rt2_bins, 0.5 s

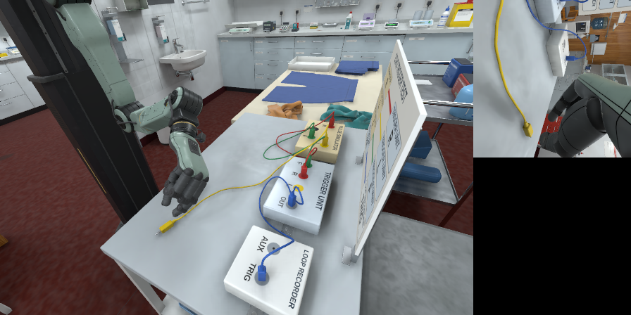R 564 -245 61, -23 -73 -65, 96 -29 -1, 11, tips 19 35 149, 20 78 150, 8 53 90, -14 49 80. Base. Camera 883 -455 433, -42 69 -59, 88 47 -8

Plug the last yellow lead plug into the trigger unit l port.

0 125 119 108 127 127 128 229 128 128 128 128 128 128 128 128 128 128 128 128 128 128 128
